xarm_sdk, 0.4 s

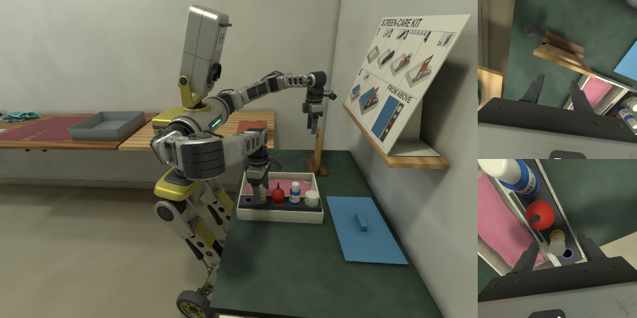R 321 -126 99, 8 -1 -100, -6 -100 0, 76. L 447 251 198, 0 0 -100, 35 -94 0, 51. Base. Camera 499 -783 619, -32 81 -49, 94 33 -6
right.set_servo_cartesian([321.3, -125.7, 99.2, 179.8, -4.8, -3.2])
right.set_gripper_position(588)
left.set_servo_cartesian([447.4, 251.1, 198.4, -179.8, 0.2, 20.6])
left.set_gripper_position(391)
base.move(0.0, 0.0, 0.0)

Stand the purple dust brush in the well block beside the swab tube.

right.set_servo_cartesian([321.3, -125.7, 103.2, 179.8, -4.8, -3.2])
right.set_gripper_position(694)
left.set_servo_cartesian([448.0, 254.8, 196.4, -180.0, 0.6, 20.6])
